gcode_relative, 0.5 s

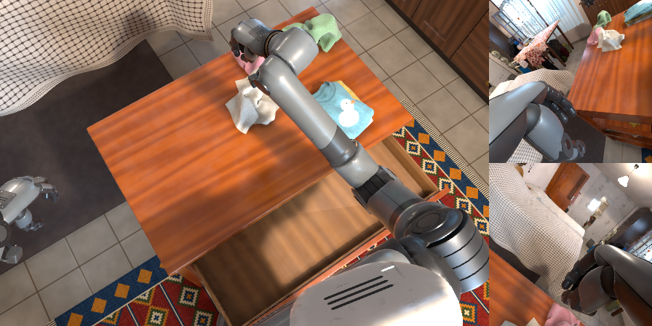R 661 -209 1032, 26 3 -96, 96 12 26, 0, tips 16 39 123, 24 56 125, 6 55 125, -13 56 121. L 542 340 1017, 1 0 -100, -72 70 -1, 40, tips 17 -19 123, 26 -75 125, 6 -75 125, -15 -76 121. Base. Camera 143 74 1834, 32 -17 -93, -50 -87 -1

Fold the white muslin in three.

T1 G91 G1 X-2.7 Y3.8 Z-39.7 A-0.7 B3.4 C1.1 S17.9
T1 M100 (thumb) 0.1 -5.6 0.4
T1 M100 (index) 0.1 6.0 -0.4
T1 M100 (middle) 0.0 6.5 -0.4
T1 M100 (ring) -0.7 7.2 0.0
